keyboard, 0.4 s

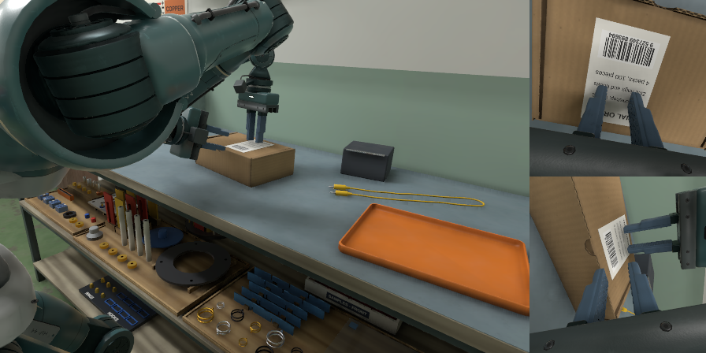R -98 204 803, 66 32 68, 22 -95 23, 25. L -18 213 891, -5 100 -5, -70 0 71, 25. Base. Camera 307, 1 34 94, 100 -4 0

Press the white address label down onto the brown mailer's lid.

R> d64 r22 s61 k20 q5 j11 z58 L> a12 f14 s12
